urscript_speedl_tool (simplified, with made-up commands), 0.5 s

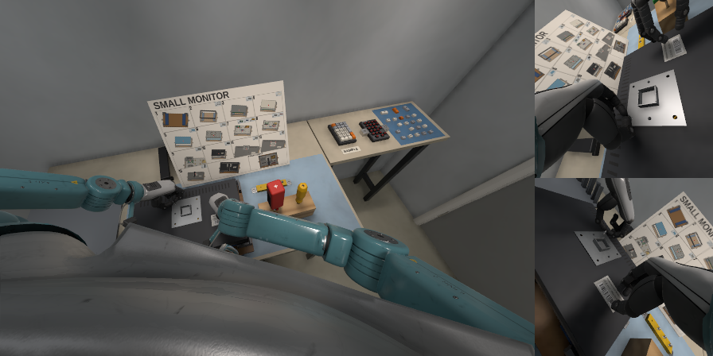R -138 579 218, 0 100 0, -57 0 82, 20, tips 15 29 124, 21 64 125, 4 64 125. L -325 600 275, 0 100 0, -67 0 -75, 0, tips 18 -34 107, 19 -53 108, 6 -45 64. Base. Head 16 58. Camera 663, 0 85 53, 100 0 0

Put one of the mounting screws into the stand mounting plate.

right: speedl(in_tool([0.000, 0.000, 0.000, 0.00, 0.00, 0.00]), a=5)
right: rq_move(203)
right: set_thumb([0.000, 0.000, 0.000])
right: set_index([0.000, 0.000, 0.000])
right: set_middle([0.000, 0.000, 0.000])
left: speedl(in_tool([-0.004, -0.001, -0.008, 0.01, -0.01, -0.01]), a=5)
left: rq_move(254)
left: set_thumb([0.000, 0.000, 0.000])
left: set_index([0.000, 0.000, 0.000])
left: set_middle([0.000, 0.000, 0.000])
set_base([0.000, 0.000, 0.000])
set_head([0.00, 0.00])
